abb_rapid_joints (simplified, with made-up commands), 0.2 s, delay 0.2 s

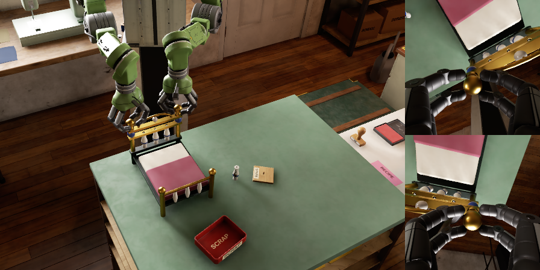R joints -20 -24 79 53 128 138 -160, 449 -62 179, 0 0 -100, 62 -79 0, 20, tips 18 -18 131, 18 18 131, -18 17 131, -18 -17 130. L joints -20 -47 87 68 53 -139 157, 377 92 180, 0 0 -100, -10 -99 0, 19, tips 18 18 131, 18 -18 131, -18 -17 131, -18 18 130. Torso joints 845. Base. Camera 1485 98 1117, -72 5 -69, 4 100 3
T_ROB_R: MoveAbsJ [-20.2,-24.0,79.0,53.1,127.7,137.9,-160.4], v10, fine, tool0;
T_ROB_R: g_MoveTo 19.7;
T_ROB_R: Set_thumb [18.1,-17.9,130.6];
T_ROB_R: Set_index [18.4,17.7,130.6];
T_ROB_R: Set_middle [-18.4,17.3,130.7];
T_ROB_R: Set_ring [-18.4,-17.5,130.3];
T_ROB_L: MoveAbsJ [-19.8,-46.9,86.9,68.3,52.8,-138.7,156.9], v10, fine, tool0;
T_ROB_L: g_MoveTo 19.5;
T_ROB_L: Set_thumb [18.3,17.6,130.5];
T_ROB_L: Set_index [18.4,-17.9,130.8];
T_ROB_L: Set_middle [-18.4,-17.5,130.7];
T_ROB_L: Set_ring [-18.4,17.9,130.4];
Set_torso [844.8];
Set_base [0.0,0.0,0.0];

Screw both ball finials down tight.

T_ROB_R: MoveAbsJ [-20.2,-25.3,82.3,49.7,129.5,135.4,-158.6], v80, fine, tool0;
T_ROB_R: g_MoveTo 7.7;
T_ROB_R: Set_thumb [18.1,-12.0,130.6];
T_ROB_R: Set_index [18.4,10.6,130.7];
T_ROB_R: Set_middle [-18.4,9.9,130.7];
T_ROB_R: Set_ring [-18.4,-10.4,130.3];
T_ROB_L: g_MoveTo 7.6;
T_ROB_L: Set_thumb [18.2,12.1,130.5];
T_ROB_L: Set_index [18.4,-10.5,130.8];
T_ROB_L: Set_middle [-18.4,-10.1,130.7];
T_ROB_L: Set_ring [-18.4,10.8,130.4];
